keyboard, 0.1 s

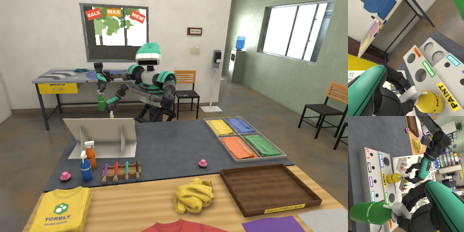R -590 517 1610, -27 89 -35, 77 -2 -64, 12, tips 16 33 123, 24 60 125, 7 61 124, -10 43 56, -22 42 51. L -445 623 1398, 2 99 -17, 98 1 19, 12, tips 15 -35 123, 23 -62 125, 6 -62 125, -10 -43 56, -22 -42 51. Base. Camera 806, 2 41 91, 100 -4 0

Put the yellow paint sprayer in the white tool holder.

R> x12 L> f2 x12
